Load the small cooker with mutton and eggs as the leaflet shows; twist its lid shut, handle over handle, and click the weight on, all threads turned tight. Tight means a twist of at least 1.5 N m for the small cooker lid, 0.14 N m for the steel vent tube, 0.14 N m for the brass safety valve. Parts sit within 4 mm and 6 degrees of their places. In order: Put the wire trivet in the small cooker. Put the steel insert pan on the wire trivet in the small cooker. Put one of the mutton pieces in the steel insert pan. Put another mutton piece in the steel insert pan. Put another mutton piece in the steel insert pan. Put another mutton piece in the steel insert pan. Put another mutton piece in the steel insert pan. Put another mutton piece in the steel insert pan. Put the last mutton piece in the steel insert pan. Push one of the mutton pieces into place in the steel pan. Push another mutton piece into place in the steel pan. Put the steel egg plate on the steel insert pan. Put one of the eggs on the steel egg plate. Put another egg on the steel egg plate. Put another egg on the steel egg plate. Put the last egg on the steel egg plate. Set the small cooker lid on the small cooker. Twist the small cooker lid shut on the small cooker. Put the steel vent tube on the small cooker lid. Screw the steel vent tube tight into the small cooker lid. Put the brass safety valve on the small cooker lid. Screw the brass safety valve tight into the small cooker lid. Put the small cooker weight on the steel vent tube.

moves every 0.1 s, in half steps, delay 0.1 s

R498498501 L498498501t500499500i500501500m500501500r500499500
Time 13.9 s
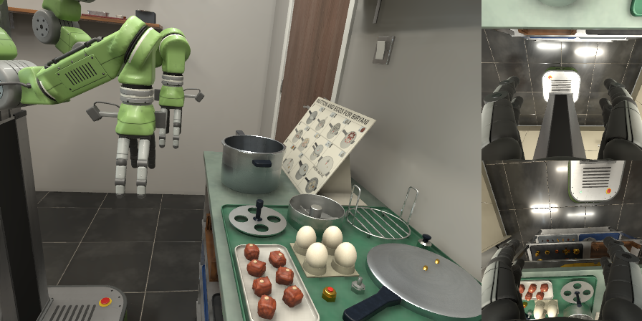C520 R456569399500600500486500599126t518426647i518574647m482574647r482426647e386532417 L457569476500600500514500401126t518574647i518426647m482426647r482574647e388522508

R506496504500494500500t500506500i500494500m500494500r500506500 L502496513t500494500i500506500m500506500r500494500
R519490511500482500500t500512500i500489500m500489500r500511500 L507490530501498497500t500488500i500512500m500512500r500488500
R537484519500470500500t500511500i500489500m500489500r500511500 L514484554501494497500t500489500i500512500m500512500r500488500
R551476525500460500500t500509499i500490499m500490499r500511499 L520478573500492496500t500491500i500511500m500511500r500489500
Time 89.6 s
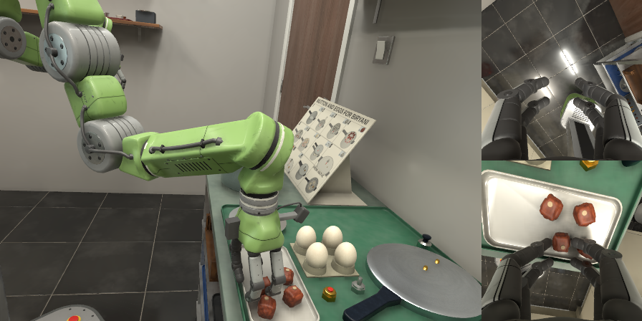C520 R518598362508600503537500407029t518478647i518523647m482522646r482478646e446551394 L373558585508598519591500459040t518528647i518472646m482472646r482528646e354524503

hold
Rt500505500i500495500m500496500r500504500
hold
Rt500505500i500495500
Rt500502499i500498499m500499500r500501500
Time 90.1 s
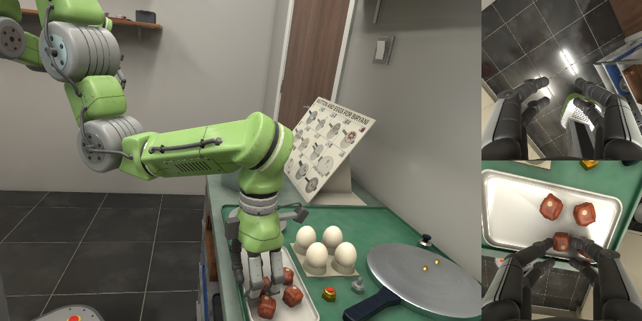C520 R518598362508600503537500407024t518481647i518520647m482518646r482481646e446551394 L373558585508598519591500459040t518528647i518472646m482472646r482528646e354524503

hold
hold
Ri500497499
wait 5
R499498498
hold
R499496498
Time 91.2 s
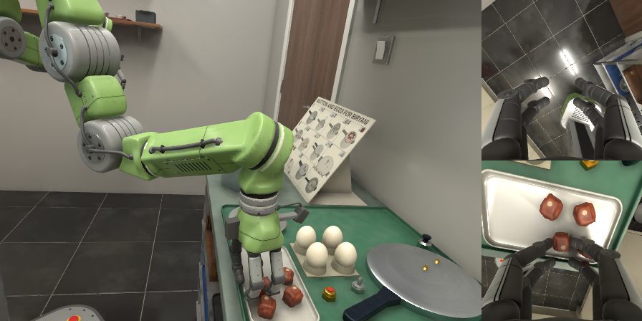C520 R518598361508600503537500407024t518481647i518521646m482518646r482481646e446551394 L373558585508598519591500459040t518528647i518472646m482472646r482528646e354524503

R498492501
R498486501
R498480501
R499462503
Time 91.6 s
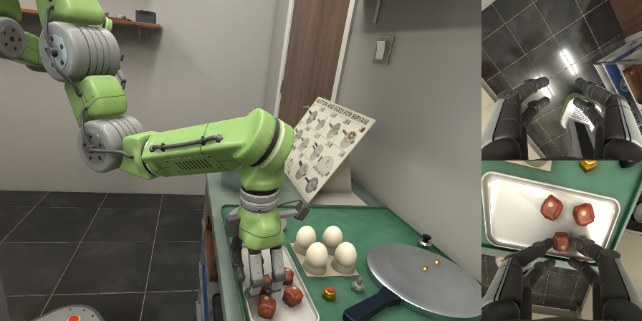C520 R518596362508600503537500407024t518481647i518521646m482518646r482481646e447551393 L373558585508598519591500459040t518528647i518472646m482472646r482528646e354524503

R497446513500498500500
R497440542500484500500
R496444572500470500500e503506519
R497460578502466499500
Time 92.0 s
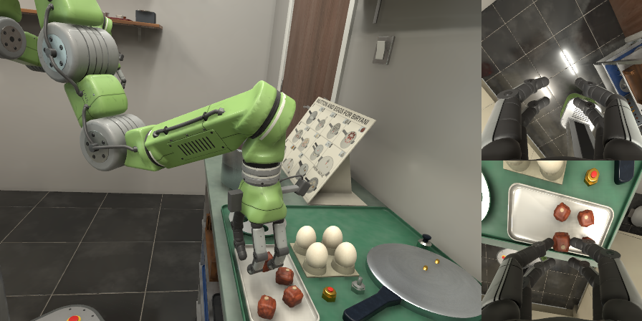C520 R518585369508600503546500411024t518481647i518521646m482518646r482481646e448551395 L373558585508598519591500459040t518528647i518472646m482472646r482528646e354524503

R498474571502470499500
R496480563502474499500
R494482564503474501500
R495476581503466501500
